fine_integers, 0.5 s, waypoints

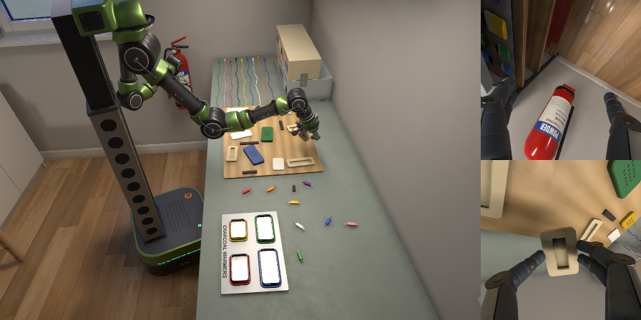R 681 -395 965, 32 46 -83, -30 88 37, 45, tips 0 -31 145, 12 30 147, -12 31 146. L 282 427 865, 33 34 -88, -94 6 -33, 126, tips 0 75 145, 12 -74 147, -12 -74 147. Base. Camera 21 -1331 1813, 25 70 -67, 92 -38 -6
68129,-39452,96475,-3149,26596,6152,4451,0,-3099,14497,1151,3027,14650,-1151,3099,14633,28159,42702,86518,-18676,18683,110,12610,0,7519,14543,1152,-7409,14653,-1151,-7409,14653,0,0,0

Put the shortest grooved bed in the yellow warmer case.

64320,-48698,96475,12171,20915,8848,2827,0,-1999,14297,1152,2227,14450,-1151,2097,14432,28163,42694,86527,-18675,18681,102,12610,0,7520,14542,1151,-7410,14652,-1152,-7410,14652,11,31,1
